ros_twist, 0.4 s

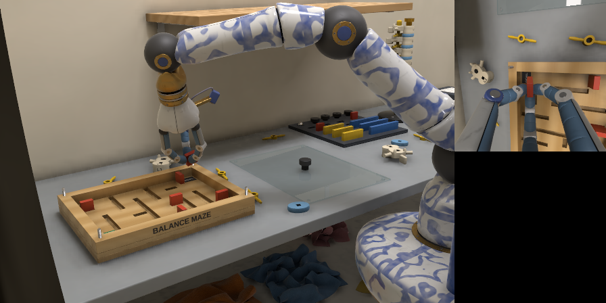R 457 392 88, 25 -26 -93, -82 46 -34, 6, tips 0 -12 146, 10 6 146, -8 4 146. Base. Camera -454 847 433, 81 -50 -32, -53 -85 -3

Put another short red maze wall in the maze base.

twist: {linear: {x: 0.000, y: 0.000, z: 0.000}, angular: {x: 0.00, y: 0.00, z: 0.00}}
gripper: {position: 0.000}
thumb: {thumb_x: 0.000, thumb_y: 0.000, thumb_z: 0.000}
index: {index_x: 0.000, index_y: 0.000, index_z: 0.000}
middle: {middle_x: 0.000, middle_y: 0.000, middle_z: 0.000}
cmd_vel: {linear: {x: 0.001, y: 0.104}, angular: {z: -0.004}}
